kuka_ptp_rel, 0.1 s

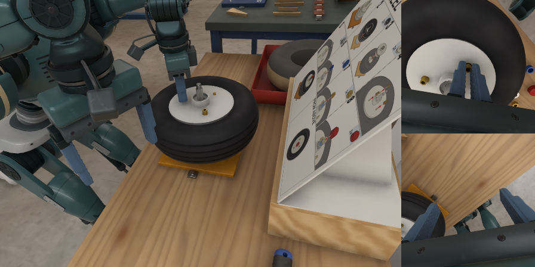R joints 131 53 -114 91 -66 100 -115, 461 -311 255, 1 0 -100, -50 -87 -1, 97. L joints 101 12 -87 90 -80 96 -74, 432 -13 159, 0 0 -100, -46 89 0, 9. Torso joints 260. Base. Camera 685 -541 529, -29 70 -65, 95 30 -10

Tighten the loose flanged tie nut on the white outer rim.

L: PTP_REL {A1 -0.56, A2 -0.05, A3 0.68, A4 0.00, A5 -0.54, A6 0.55, A7 -12.17}
L: GRIP(0.0)
